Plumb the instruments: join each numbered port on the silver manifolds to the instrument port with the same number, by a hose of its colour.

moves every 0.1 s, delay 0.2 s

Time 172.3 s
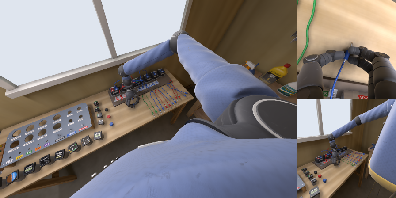C557 R467711373513593466425487435006t500485659i515513661m485514661e547573398 E476557

Rt500507496i500497497m500494497
R500501498t500509495i500496496m500492496
hold
Ri500495498
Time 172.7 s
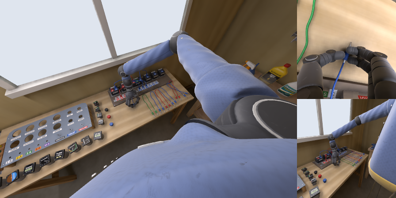C557 R467711373513593466425487435003t500485658i515508660m485513660e547573398 E476557

R500500498t500507496i500496498m500493497
Rt500506497i500497499
Rt500507496i500496498
Rt500508496m500492497
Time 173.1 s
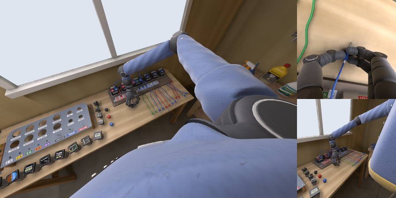C557 R467711373513593466425487435002t500486658i515508659m485512660e547573398 E476557

Ri500495498m500492496
hold
hold
R500500499
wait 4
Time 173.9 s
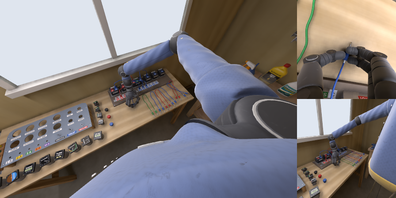C557 R467711373513593466425487435002t500486658i515508659m485512660e547573398 E476557

hold
R500488498502500501500
R500474499504501501500
R499457503507502502500t500507496i500497499
R496448507511504503500i500499500m500493497e519465505
R493448519516505505500t500505497i500502501
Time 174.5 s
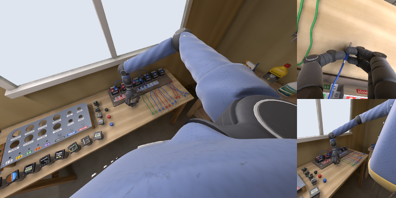C557 R467704373512595470424489435001t500486658i515506658m485513660e550570398 E476557

R489453529519506505500t500506497m500492496
R487457536521507505500t500505497
R486459538522507504500t500506496
R486460538523507504500t500507496i500499500m500491495e494471501
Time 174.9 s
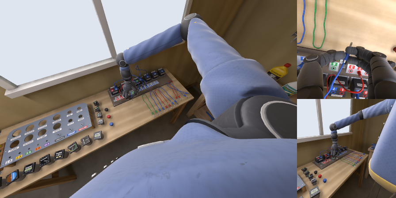C557 R463683384503600493420498440001t500486658i515506659m485513660e557555400 E476557

R485461539523507504500t500508495e490469500
R484466541524508503500i500498499m500490494e478473500
R481475543525508502500e463470498
R476493546525508501500e449482497
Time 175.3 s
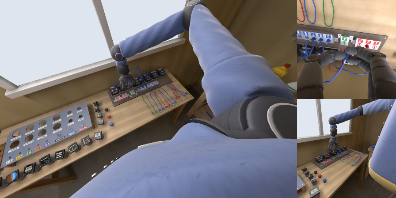C557 R457667402498597525414511450000t500486658i515506659m485513660e556542400 E476557

R474513546524507501500i500501501e444504496
R476530541518505500500
R481541532512503500500
R489536522e486538499
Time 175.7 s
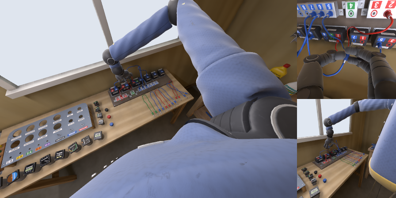C557 R448667422500583555409523466000t500487658i515505658m485513660e538535399 E476557

R494527511e497531500
R498513503t500509495i500496498m500490496
R499504499501500500500
Rt500508496i500498499m500491496
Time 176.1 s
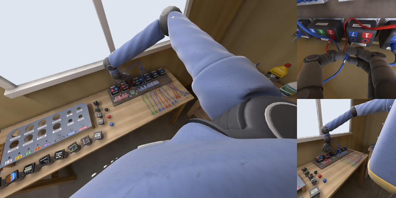C557 R444680430502579561408525470000t500487658i515505658m485513660e529548398 E476557

Rt500506497m500491497
hold
Rt500507496m500491496
R500499499m500491496
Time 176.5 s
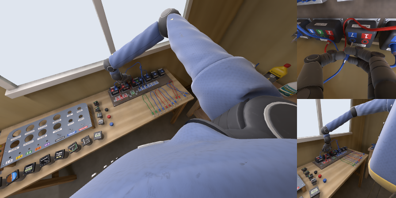C557 R444681431502579561408526470000t500487659i515503657m485513661e529549398 E476557

R500499499
hold
hold
hold
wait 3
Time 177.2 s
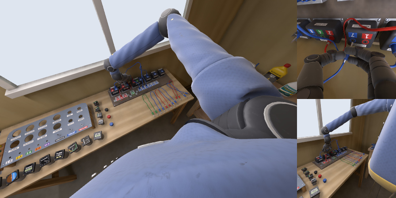C557 R444681431502579561408526470000t500487659i515503657m485513661e529550398 E476557

hold
hold
hold
hold
R499498498
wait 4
R500505501
R500511504
R500511504
R499506503
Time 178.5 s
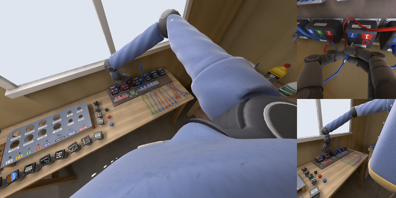C557 R444682431502579561408526470000t500487659i515503657m485513661e529550398 E476557

R498502503
R498501502
hold
hold
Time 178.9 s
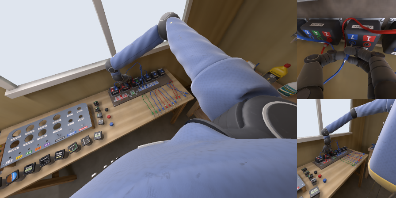C557 R443685433502579561408526470000t500487659i515503657m485513661e528553398 E476557

R500499499
R500500498
R500499495
R500497493
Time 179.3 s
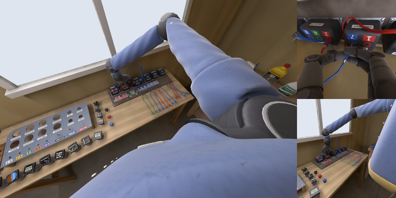C557 R443686434502579561408526470000t500487659i515503657m485513661e529553398 E476557

R500496492t500506497i500501501m500492497
R500497491t500505497
R500499491t500507496m500491496
R501500492t500505496m500492496
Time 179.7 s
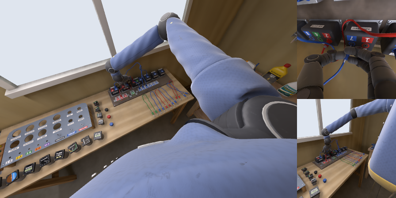C557 R444685431502579561408526470000t500487660i515503658m485513662e529553398 E476557

R501501493t500507496m500491496
R500500494i500499500m500490495
R500500495t500509495
Rt500509494i500498499m500488494
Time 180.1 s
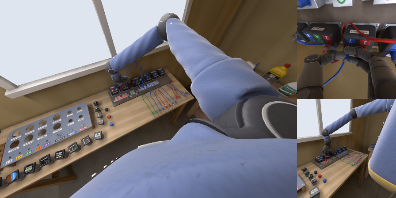C557 R444686429502579561408525470000t500487660i515503658m485513663e528554398 E476557

Rt500510493i500497498m500487493
Rt500511493
hold
hold
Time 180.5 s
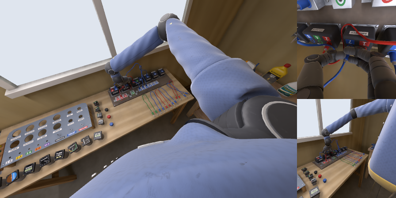C557 R444686428502579561408526470000t500487660i515502657m485514663e528554398 E476557

hold
R500499498t500514490i500495497m500483490
R500501498t500521485i500490494m500478486
R500503498t500522484i500490493m500477485
R500505498
R500506498m500476485
R500507498i500491494
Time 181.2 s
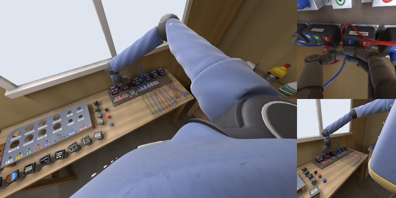C557 R444686429502579562408525470000t500488659i515499656m485514663e528554398 E476557

R500508497
R500507497
R500507497498500500500
R500507497493500500500
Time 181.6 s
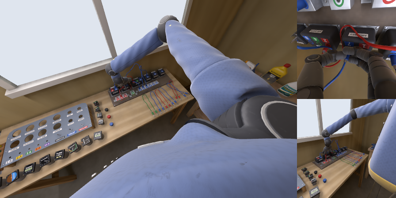C557 R444688429502579562408525470000t500488659i515499656m485514663e528556398 E476557

R501508497488500500500
R501509497486499500500
R501510496486499500500
R501508496486500500500
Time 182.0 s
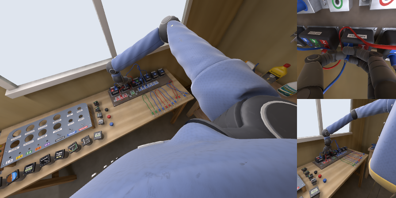C557 R444690429501583555408522469000t500488659i515499657m485514663e531556399 E476557

R501507496488500499500
R501507496
R501509495
R501511495
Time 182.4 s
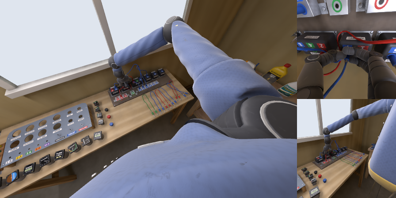C557 R444692428501592540408516465000t500488659i515499657m485515663e536557399 E476557

R501513496
R501515497
R501516497
hold
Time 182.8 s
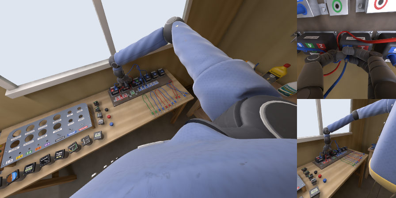C557 R443692429500592539408515465000t500488658i515498656m485515662e536558399 E476557

R499500500500500500500
hold
hold
hold
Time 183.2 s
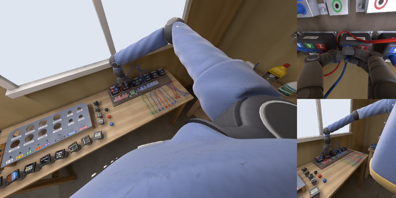C557 R443693430500592539408515465000t500488658i515498656m485515662e537558400 E476557

hold
R499499498m500478488
R499498498t500516489i500497496m500480489
Rt500504496i500508501m500492494
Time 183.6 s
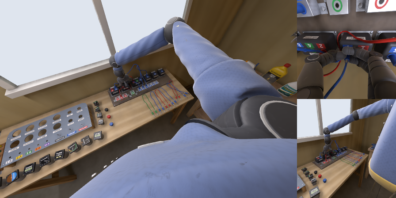C557 R443692429500592539408515465000t500489658i515498656m485515662e537558399 E476557

R499497497t500493500i500516503m500502497
R501488492t500491501i500517504m500504498
R503476485t500491501i500515503m500504498
R507464473500500499500t500495501i500508502e505479501
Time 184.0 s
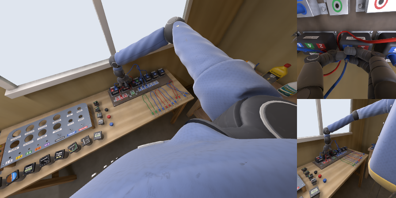C557 R444692428500592539408515465001t500487658i515505657m485515661e537558399 E476557

R510459463499499498500t500499500i500503501m500503500e506473502
R517466456497497498500m500501500
R526478454493494497500m500500501
R536493457488489496500
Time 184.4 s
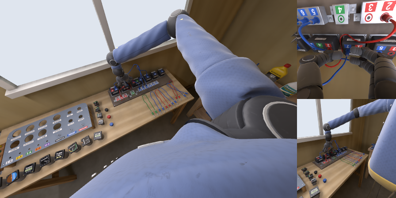C557 R446680419500592539408515464018t500479659i515519660m485519659e540549399 E476557

R542505459485486496500m500499500e545500501
R544513459484485495500m500499500
R543513459484485495500
R543513458484486494500
